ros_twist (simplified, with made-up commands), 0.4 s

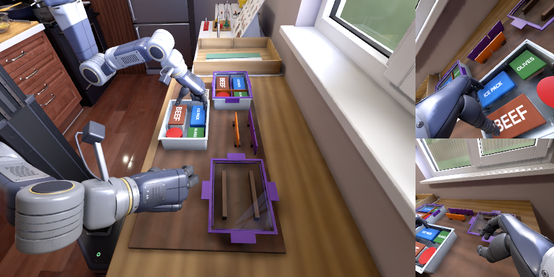R 440 -191 146, 0 71 -71, 100 0 0, 20, tips 15 29 125, 23 64 125, 6 64 125, -10 40 66, -22 39 60. L 436 162 75, -20 14 -97, -98 -3 20, 64, tips 15 8 124, 15 -98 125, 6 -43 74, -10 -40 66, -21 -39 59. Base. Camera 528 -445 513, -4 70 -71, 100 3 -3

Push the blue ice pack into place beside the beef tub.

right_twist: {linear: {x: 0.000, y: 0.000, z: 0.000}, angular: {x: 0.00, y: 0.00, z: 0.00}}
right_gripper: {position: 0.020}
right_thumb: {thumb_x: 0.000, thumb_y: 0.000, thumb_z: 0.000}
right_index: {index_x: 0.000, index_y: 0.000, index_z: 0.000}
right_middle: {middle_x: 0.000, middle_y: 0.000, middle_z: 0.000}
right_ring: {ring_x: 0.000, ring_y: 0.000, ring_z: 0.000}
right_little: {little_x: 0.000, little_y: 0.000, little_z: 0.000}
left_twist: {linear: {x: -0.005, y: -0.005, z: 0.000}, angular: {x: 0.00, y: 0.00, z: 0.00}}
left_gripper: {position: 0.061}
left_thumb: {thumb_x: 0.000, thumb_y: 0.000, thumb_z: 0.000}
left_index: {index_x: 0.002, index_y: 0.008, index_z: 0.002}
left_middle: {middle_x: 0.000, middle_y: 0.000, middle_z: 0.000}
left_ring: {ring_x: 0.000, ring_y: 0.000, ring_z: 0.000}
left_little: {little_x: 0.000, little_y: 0.000, little_z: 0.000}
cmd_vel: {linear: {x: 0.000, y: 0.000}, angular: {z: 0.000}}
